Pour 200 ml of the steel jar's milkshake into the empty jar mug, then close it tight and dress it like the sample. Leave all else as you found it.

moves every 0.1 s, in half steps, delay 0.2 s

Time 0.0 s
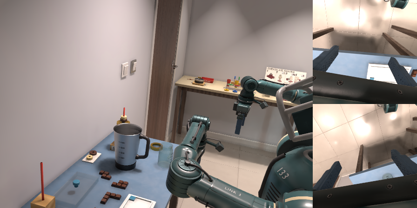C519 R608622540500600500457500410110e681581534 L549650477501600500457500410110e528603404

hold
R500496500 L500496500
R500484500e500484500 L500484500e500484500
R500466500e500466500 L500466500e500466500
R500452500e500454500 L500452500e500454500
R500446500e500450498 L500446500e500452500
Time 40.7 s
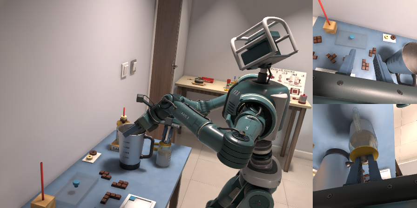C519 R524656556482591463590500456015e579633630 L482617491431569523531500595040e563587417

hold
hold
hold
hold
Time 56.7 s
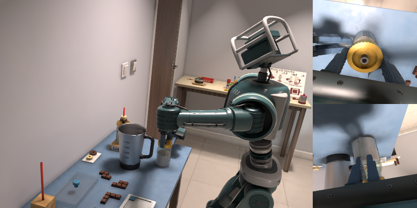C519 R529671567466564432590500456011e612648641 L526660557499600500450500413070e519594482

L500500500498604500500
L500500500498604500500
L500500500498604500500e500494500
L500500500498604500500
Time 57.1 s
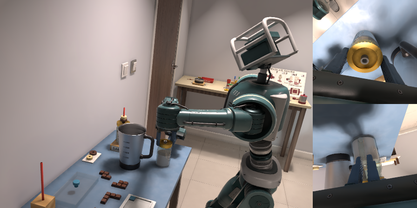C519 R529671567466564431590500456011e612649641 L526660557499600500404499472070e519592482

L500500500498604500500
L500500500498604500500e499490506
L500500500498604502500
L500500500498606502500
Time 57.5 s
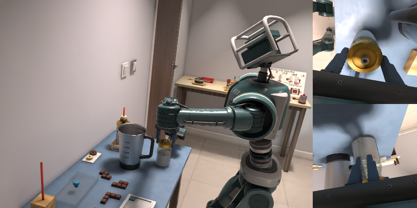C519 R529671567466564431590500456011e613647641 L526660556500600501412499547070e519592482

L500500500498604500500
L500500500498604500500e499492506
L500500500498604502500
L500500500498606502500
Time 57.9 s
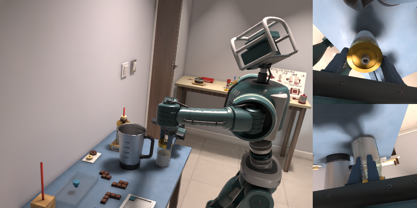C519 R529671567466564432590501456011e612648641 L526660556500600501469499595070e519590482

L500500500498604500500
L500500500496602501500e499494504
L500500500496604501500
L500500500496606501500
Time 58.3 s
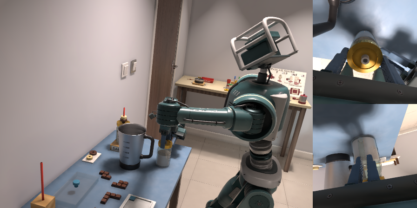C519 R529671567466564431590500456011e612648641 L526660557499600501544500590070e519590482

L500500500498602500500e498496502
L500500500498582502500
L500500500498558502500
L500500500498534502500
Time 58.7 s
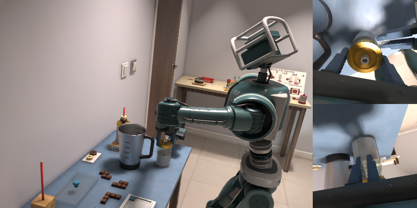C519 R529671567466564431590500456011e613648641 L526660557500600501594500535070e519589483

hold
hold
hold
L498500500498500500510
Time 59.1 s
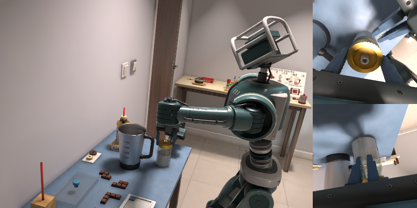C519 R529671567466564431590501456011e613648641 L526660557500600501600500508070e519589483

hold
hold
L502500498500500502500
L502500500500498502500
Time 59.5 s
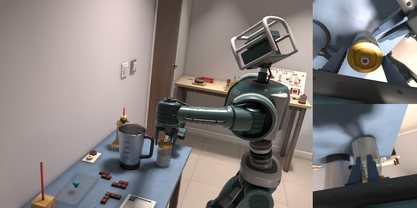C519 R529671567466564431590500456011e612648641 L526660557500600500600500508080e519589483

L500500500500480500500
L498500500500456500500e498498502
L500500500500426500500
L500500500502404500500
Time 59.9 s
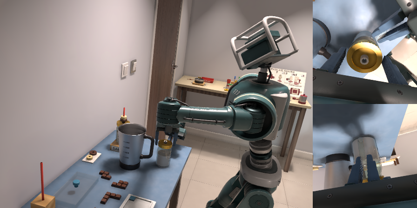C519 R529671567466564431590500456011e612648641 L526660557499600500599501513080e519589483

L500500500502394500500e500500498
L500500500500390502500
L502498500500390502500
L502500500502390500500
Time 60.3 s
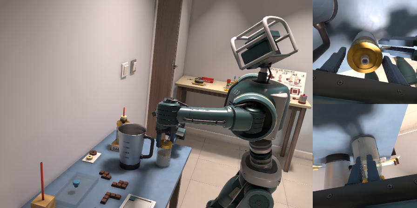C519 R529671567466564431590500456011e612648641 L526660557500600500571500570080e519589483

L500500500502390500500e500502500
L498500500502390500500
L500500500500392502500
L500500500500392500500
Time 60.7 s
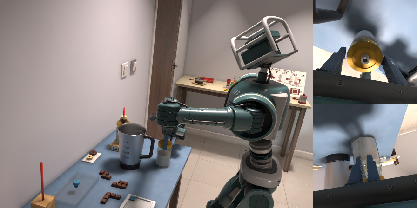C519 R529671567466564431590500456011e612648641 L526660556500600500498500600080e519590483

L500500500502390500500e500504502
L500500500502390500500
L500500500502392500500
L500500500500390500500e500504500
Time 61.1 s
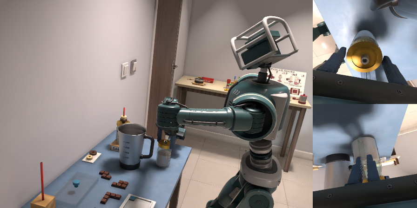C519 R529671567466564431590500456011e612648641 L526660557500600500426500567080e519591483

L500500500500390500500
L500500500500390502500
L500500500502390502500e500502500
L502500500502390500500
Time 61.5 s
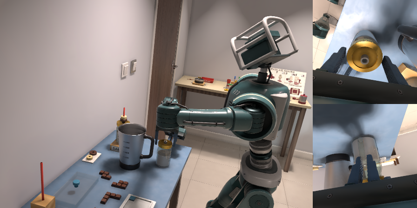C519 R529671567466564431590500456011e612648641 L526660557500600500400500493080e519592482

L500500500502392500500
L500500500502392500500
L500500500502390500500e500502502
L500500500500390500500
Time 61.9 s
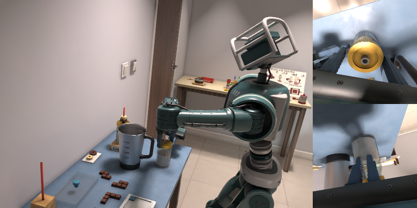C519 R529671567466564431590500456011e612648641 L526660557499600500436500423080e519594482

L500500500500390500500
L500500500502390500500
L500500500502390502500
L500500500500392502500
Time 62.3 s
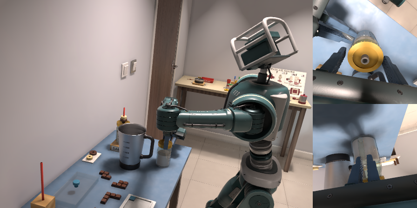C519 R529671567466564431590500456011e612648641 L526660557500600500512500401080e519595482

L502500500500410500500e500500502
L500500500502434500500
L500500500502464500500
L500500500500488500500
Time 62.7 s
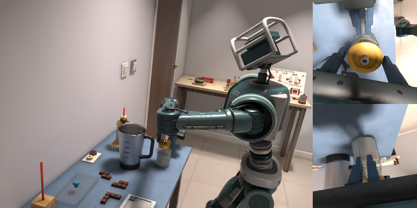C519 R529671567466564431590500456011e612648641 L526660557500600500577500436080e519597482

hold
L500500500500500500460
L500500500500500500460
L500500500500500500460
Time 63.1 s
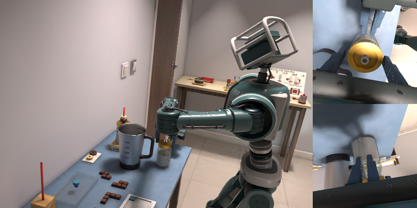C519 R529671567466564431590500456011e612648641 L526660557500600500586500449080e519597482

L500500500500500502490
L500500500500500502490
L500500500500500500490
hold
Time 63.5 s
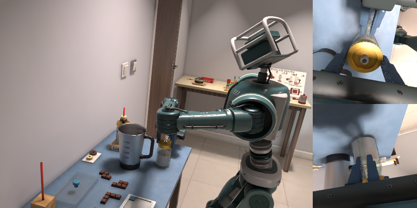C519 R529671567466564431590500456011e612648641 L526660556500600500586500449070e520597482

hold
hold
hold
L500500500500522500500
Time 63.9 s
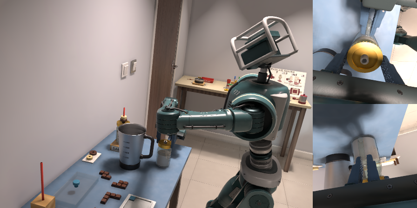C519 R529671567466564431590500456011e612648641 L526660556500600500586500449070e519597482

L500500500500548500500
L500500500500578500500
L500500500498598500500
L500500500498606500500e499488504
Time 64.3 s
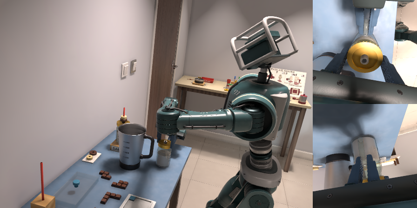C519 R529671567466564432590500456011e612648641 L526660556500600500577500436070e519597482

L500500500498610500500
L498500500498610500500
L498500500498608500500e499488504
L500500500498608500500
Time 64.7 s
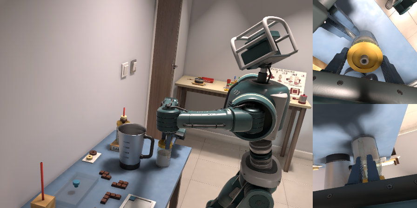C519 R529671567466564431590500456011e612648641 L526660556500600500511500401070e519595482

L500500500498610500500
L500500500498610500500
L498500500498610500500e499488504
Re500496498 L500500500498610500500
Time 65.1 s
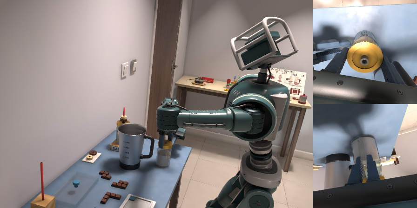C519 R529671567466564431590500456011e612648641 L526661556500600500436500423070e519594482

L500500500498610502500
R500500500500500500500e498502500 L500500500500484500500
hold
hold
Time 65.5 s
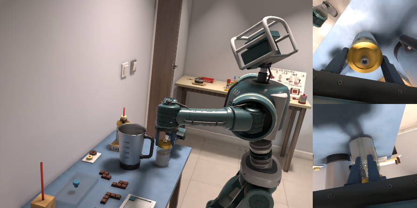C519 R530670566465564432588499453013e613648641 L525660557498600501401498488070e519591482

hold
hold
L498500500500494502500
L498500500500502502500
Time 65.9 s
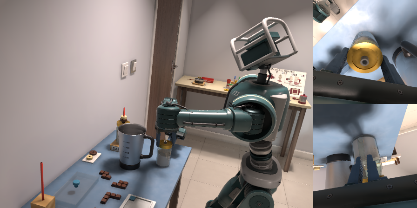C519 R529671567465564432589500455011e612649641 L526661556501600500406501467069e519593482

L498500500500512502500
R500500500500500500500 L498500500500520502500
L498500502500526502500
L500500500500530500500
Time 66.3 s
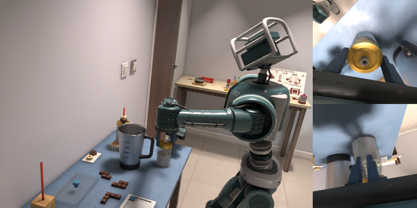C519 R529671567465564432589500453011e613649641 L526661556501600500405501469069e519593482

L504500499498532500500
L506500497498534498500
L508502497498534498500
R496502503 L508502499497526496500
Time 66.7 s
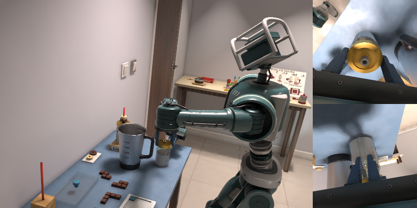C519 R530670566464564432588498452013e613649641 L525661557499600501402499482070e519593482

hold
hold
hold
R498500500502498502519 L504502499500502498514
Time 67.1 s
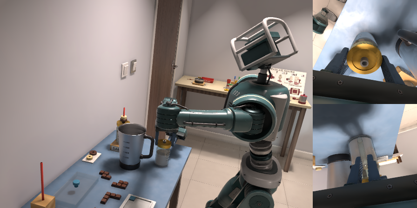C519 R530671567464564432588498452013e614649641 L525661556499600500400499492070e519593482

R498498502500504500500 L500498500500494498500e500494498
R505492507 L498486498502494498500e500488500
R511484518 L498468500
R519468537 L500436500
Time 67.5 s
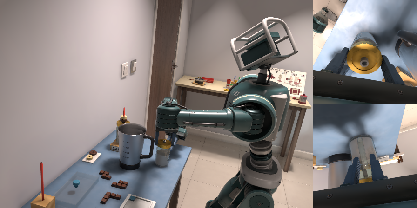C519 R529670567462564433586498450027e614650641 L525661556499600500401499489070e519592482

R526452552 L500410500500500500500
R530442564 L500398500
R533436571 L500390500e506442497
R531434572 L500392500
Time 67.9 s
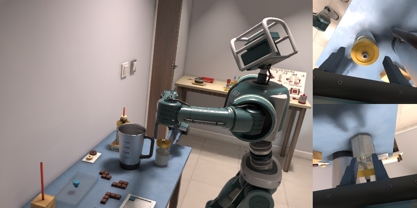C519 R533664574462564433587499450032e618646647 L525648556500600501401500488084e519586481

R530438566500500498500 L500400500
R521454549 L502426500
R512472532 L500452500
R507486515 L500478500
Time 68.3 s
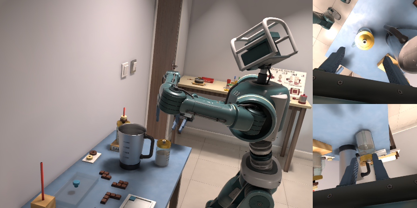C519 R540650589462564433587498450032e626636658 L524626556500600500401500488084e521575481

hold
hold
hold
hold
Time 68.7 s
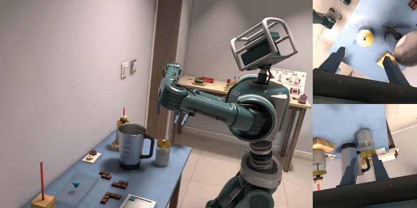C519 R542646593463564433587498450032e628632660 L525619556500600500401500488084e521572481

hold
B501503497
B503509493
B505516487
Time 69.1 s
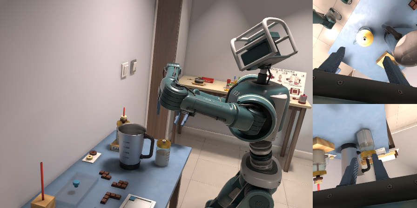C519 R542646593463564433587498450032e628632660 L524619556500600500401500488084e521572481

R498500498 B507522482
B509526478
B511530475
B512533473
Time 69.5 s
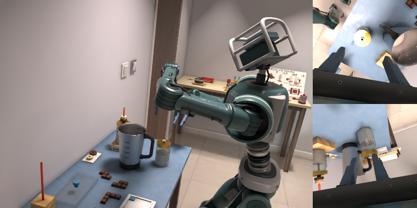C519 R541646591460564434585498447032e629632655 L522619555500600500400500491084e516572480

B512535471
B512535471
B512534472
B512532474
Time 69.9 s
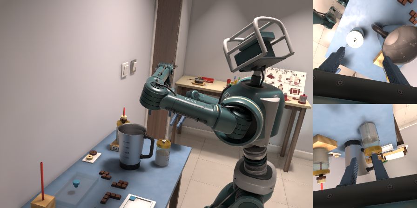C519 R536646586455564437580498441032e629632643 L514619552500600500400500499084e502572477

B511529476
B509524479
B506519484
B504513489
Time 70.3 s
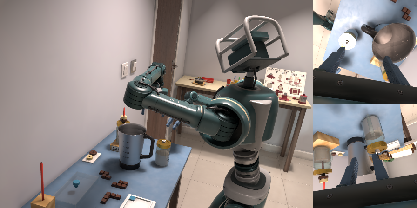C519 R530646582450564441575498434032e628632631 L506619549500600500400500507084e488572476

B502506495
hold
hold
hold
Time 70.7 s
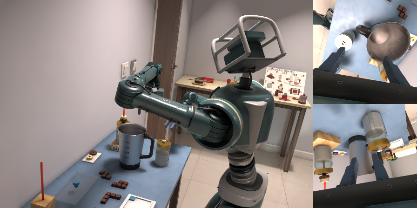C519 R528646580448564443573498432032e627632626 L502619548500600500401500511084e482572476

hold
hold
hold
L490502490500494500500
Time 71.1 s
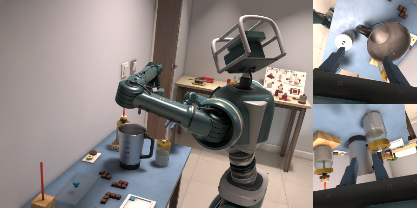C519 R528646580448564443573498432032e627632626 L503619549500600500401500511084e482572476

L477504474500486500494
L457506453500476502500
L442508437500466502493
L432510425500458502500
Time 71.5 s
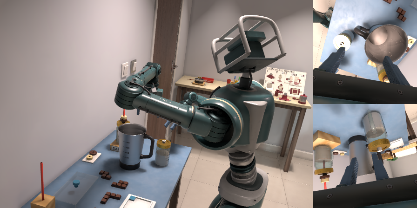C519 R528646580448564443573498432032e627632626 L500620546500600500400500506080e482573473

L429510419500456502495e505508412
L426510416500456502500e510508417
L426510416500454502495e514510418
L424512416500454502500
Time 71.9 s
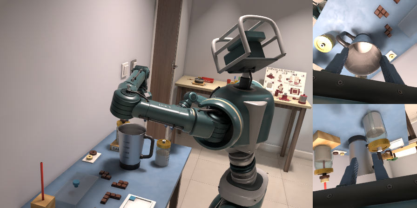C519 R528646580448564443573498432032e627632626 L486622531498600500403498477068e481575456

L425510418501456504495
L425510418501456504500
L425510418501454504496
L427512418501454504500
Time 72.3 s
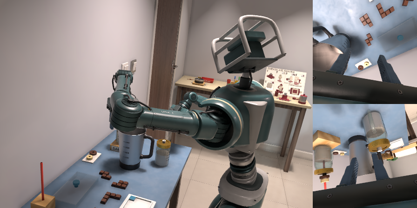C519 R528646580448564443573498432032e627632626 L470624513496600500416497446058e485578439

L424512416503454504495
L425510418503456504500e520508462
L425510418503456504495e517502471
L425510418503456504500
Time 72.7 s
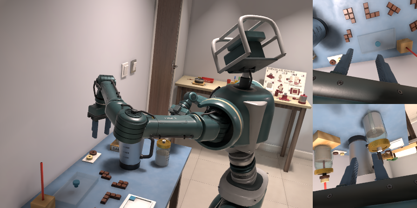C519 R528646580448564443573498432032e627632626 L453626496494600500439496421049e489582428

L425510418503454504495
L427510418503454504500
L427510418503456504496
L430510423505458503500
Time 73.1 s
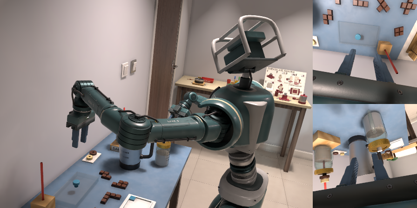C519 R528646580448564443573498432032e627632626 L437628478492600500469497405039e492583423

L437510432503462504500
L452506450503472504500e494496509
L468504469500482502500e494492511
L483502485500492502500
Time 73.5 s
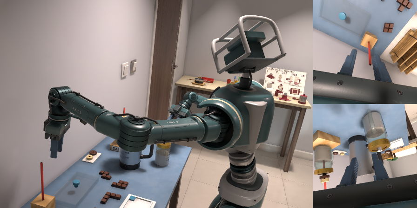C519 R528646580448564443573498432032e627632626 L421631461491600499500499400035e491584424

hold
L500498500
hold
hold
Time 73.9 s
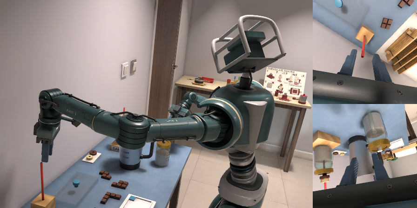C519 R528646580448564443573498432032e627632626 L417631457490599499508500400035e491583425

hold
L496512501
L490526500500500500497
L482546501
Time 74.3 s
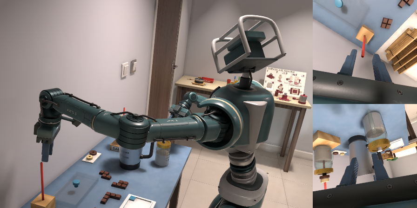C519 R528646580448564443573498432032e627632626 L417631457489599499508500400035e491583425

L478560500500498500493
L480562500
L484554499500500500496
L490536502
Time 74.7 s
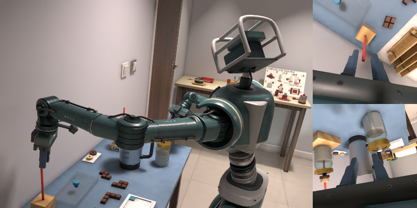C519 R528646580448564443573498432032e627632626 L414640457490599499508500400025e489586428

L496522501
L500510500
hold
hold
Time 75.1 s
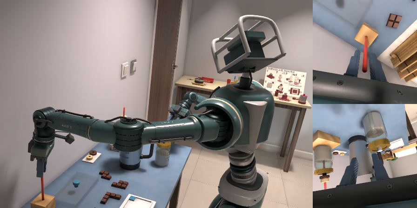C519 R528646580448564443573498432032e627632626 L412649457490599499508500400021e487589430

L500500500500500500486
hold
hold
hold
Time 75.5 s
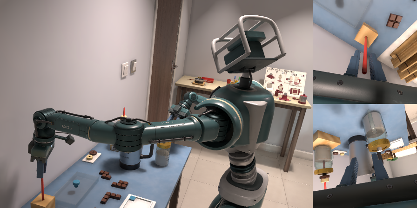C519 R528646580448564443573498432032e627632626 L412649457490599499508500400018e487589430

hold
hold
L500490500
L500478500
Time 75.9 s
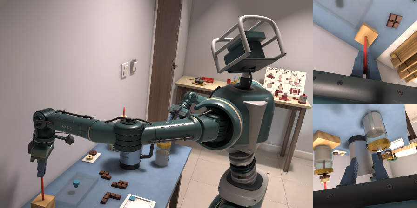C519 R528646580448564443573498432032e627632626 L412649457490599499508500400007e487589430

L500460500
L502446500
L510436498500504500500
L521436494500510500500
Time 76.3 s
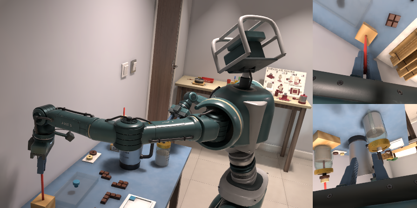C519 R528646580448564443573498432032e627632626 L412645457490599499508500400007e488588430

L545442490500520500500e528478454
L567450490500530500500
L589458496500538500500
L601466507500542498500
